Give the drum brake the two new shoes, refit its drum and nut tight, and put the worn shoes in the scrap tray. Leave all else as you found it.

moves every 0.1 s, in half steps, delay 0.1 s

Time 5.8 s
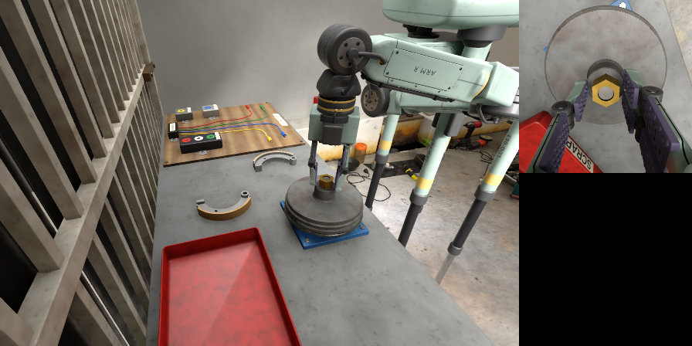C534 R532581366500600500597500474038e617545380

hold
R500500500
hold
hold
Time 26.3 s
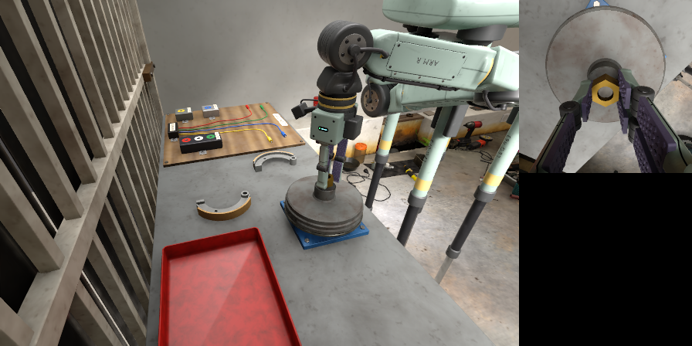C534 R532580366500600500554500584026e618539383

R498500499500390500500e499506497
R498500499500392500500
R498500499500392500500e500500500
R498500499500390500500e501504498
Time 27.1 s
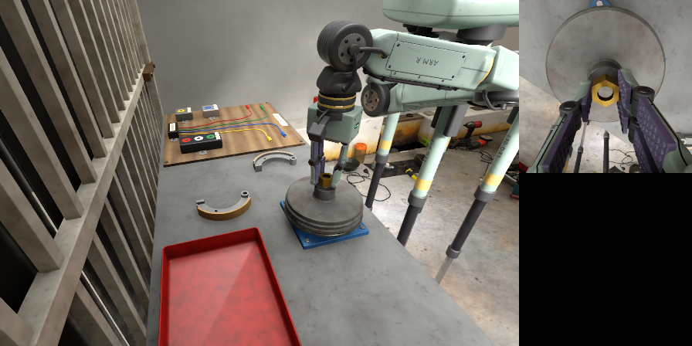C534 R532580366500600500413500550026e618539383

R499500497500388500500e499496502
R499500497500392500500e500502500
R499500497500392500500e501504498
R499500497500390500500e501504498
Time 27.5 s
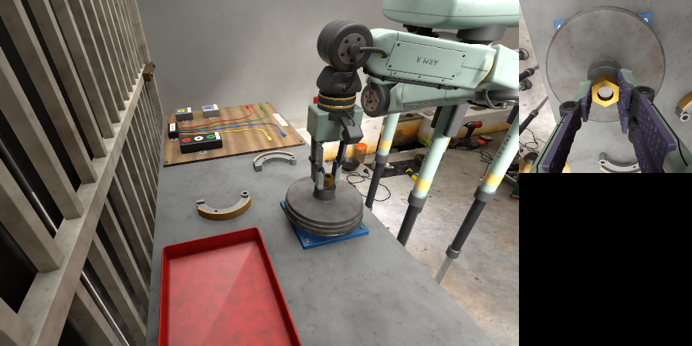C534 R532580366500600500404500472026e618539383

R501500498500392500500e504498502
R501500498500390500500e502500501
R501500498500396500500e500500500
R501500498500436500500
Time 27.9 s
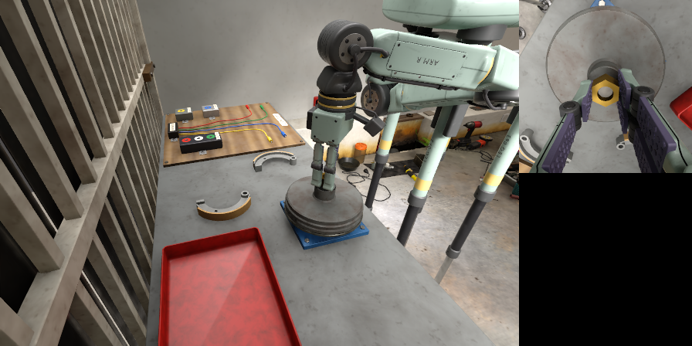C534 R532580366500600500453500412026e618539383

R500500500500476500500
hold
hold
R501500498500508500511
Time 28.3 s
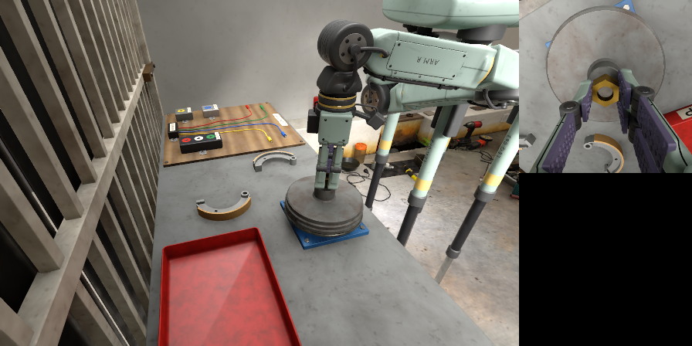C534 R532580366500600500481500402026e618539383

R501500498500514500500
R500500500500516500500
R499500502500522500500
R500500500500556500500
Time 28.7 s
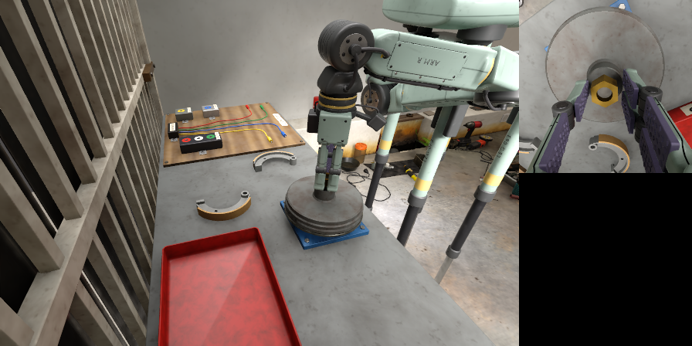C534 R532580366500600500473500404037e618539383

R500500500500592500500e493532486
R500500500500608500500e495520491
R498500499500612500500e499506497
R500500500500612500500e499506497
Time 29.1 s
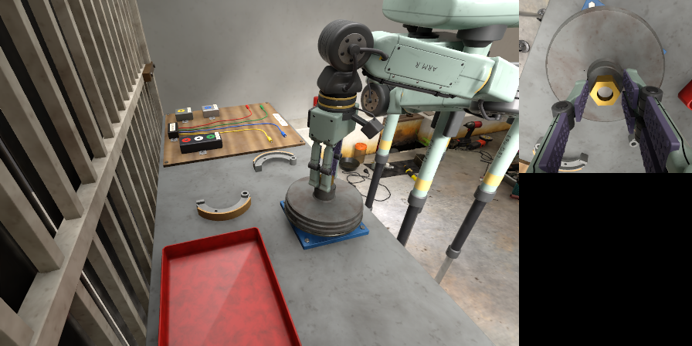C534 R532580366500600500425500434037e618544381

R500500500500612500500e502498501
R500500500500612500500
R500498500500612500500e501494503
R500502500499614502500
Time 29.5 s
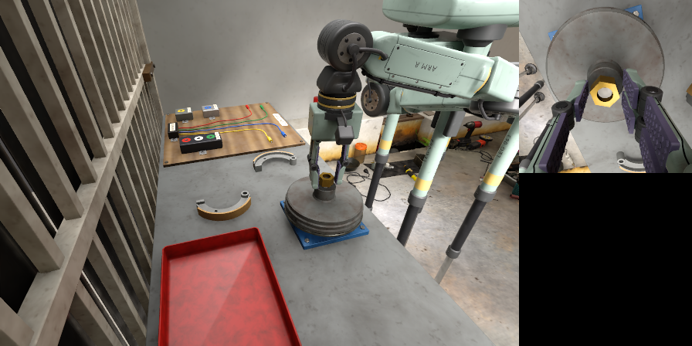C534 R532580366500600500401500511037e617544380

R500500500499614502500e506498502
R500500500500612500500e501494503
R500498500500610500500e498500499
R500500500500614500500e500498500
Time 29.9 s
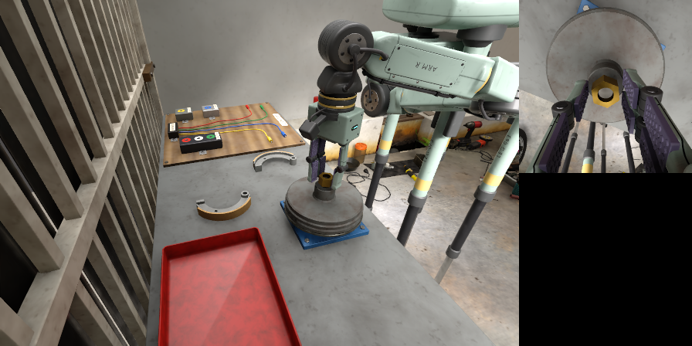C534 R532580366500600500441500581037e618544381

R500502500500610500500
R500500500500610500500e501496503
R500500500500614500500
R500498500500612500500e501494503
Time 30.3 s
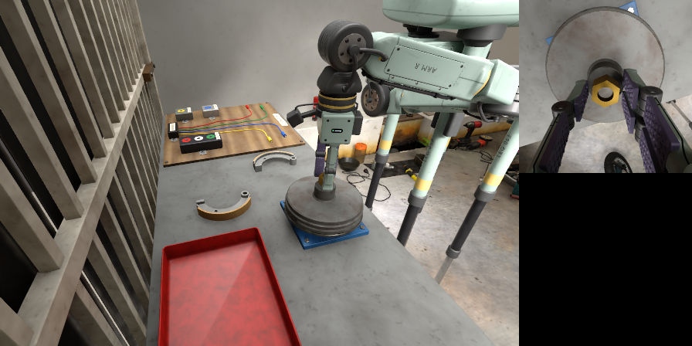C534 R532580366500600500521500598037e617544381

R500500500500614500500e502498501
R500500500500612500500e498500499
R500502500500612500500e502500501
R500500500500612500500
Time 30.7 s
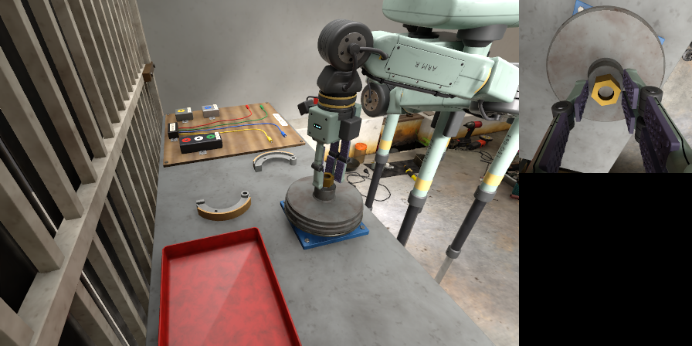C534 R532580366500600500581500559037e617544380

R500500500500612500500e504498502
R498500499500612500500e502498501
R500498500500608500463e500500500
R500500500500574500500
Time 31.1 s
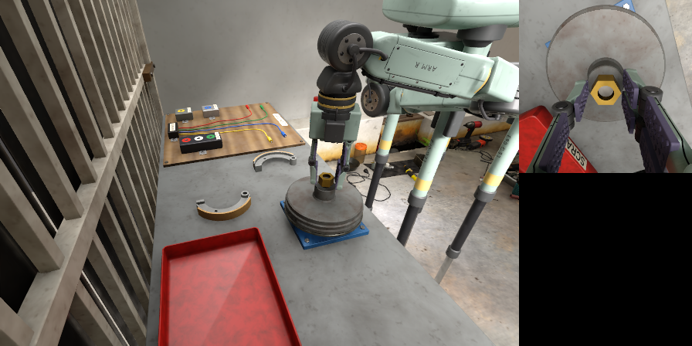C534 R532580365500600500595500470037e617544381

R500500500500534500500
R499500502500518500500
R500500500
R500498500500466500500e504484506
